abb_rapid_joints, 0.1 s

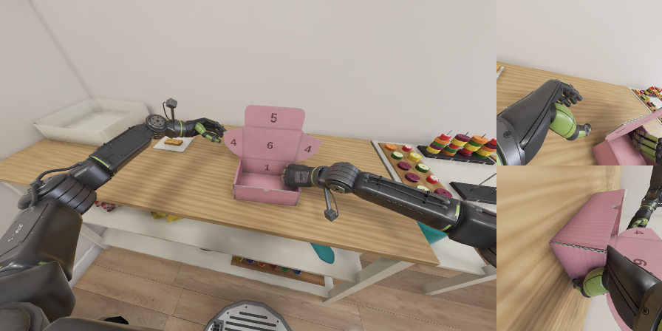R joints 73 46 -86 108 53 -40 -33, 547 -101 23, 69 -10 -72, 3 99 -11, 7, tips 14 36 124, 21 58 125, 4 58 125, -13 56 122, -28 58 109. L joints 68 47 -62 66 124 -44 14, 643 199 136, -3 -88 -47, -100 3 0, 53, tips 15 -13 124, 21 -80 126, 4 -81 125, -13 -81 122, -28 -84 109. Torso joints 382. Base. Head 8 43. Camera 104 13 496, 72 10 -68, 14 -99 0
T_ROB_R: MoveAbsJ [72.6,46.0,-85.6,107.6,53.0,-39.6,-32.5], vmax, fine, tool0;
T_ROB_R: g_MoveTo 6.6;
T_ROB_R: Set_thumb [13.9,36.4,123.6];
T_ROB_R: Set_index [20.9,57.7,124.9];
T_ROB_R: Set_middle [4.0,58.2,124.5];
T_ROB_R: Set_ring [-12.5,55.9,121.6];
T_ROB_R: Set_little [-28.0,57.5,108.8];
T_ROB_L: MoveAbsJ [67.7,46.8,-61.9,66.3,123.8,-44.2,14.2], vmax, fine, tool0;
T_ROB_L: g_MoveTo 52.9;
T_ROB_L: Set_thumb [15.0,-12.7,124.1];
T_ROB_L: Set_index [20.6,-80.4,125.6];
T_ROB_L: Set_middle [4.2,-80.8,124.9];
T_ROB_L: Set_ring [-12.8,-81.2,121.6];
T_ROB_L: Set_little [-28.0,-83.5,108.9];
Set_torso [382.1];
Set_base [0.0,0.0,0.0];
Set_head [7.9,43.0];

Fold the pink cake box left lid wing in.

T_ROB_R: MoveAbsJ [69.8,46.7,-85.7,108.2,47.1,-37.5,-30.8], vmax, fine, tool0;
T_ROB_R: g_MoveTo 0.0;
T_ROB_R: Set_thumb [15.5,42.8,121.1];
T_ROB_R: Set_index [20.8,55.1,124.2];
T_ROB_R: Set_middle [4.0,57.9,124.5];
T_ROB_R: Set_ring [-12.3,55.0,120.9];
T_ROB_R: Set_little [-27.9,57.5,108.8];
T_ROB_L: MoveAbsJ [68.3,46.3,-62.9,66.0,123.8,-43.4,14.7], vmax, fine, tool0;
T_ROB_L: g_MoveTo 52.8;
T_ROB_L: Set_thumb [15.1,-12.2,124.4];
T_ROB_L: Set_index [20.6,-80.6,125.6];
T_ROB_L: Set_middle [4.3,-80.8,124.9];
T_ROB_L: Set_ring [-12.1,-81.2,121.7];
Set_head [7.8,43.0];
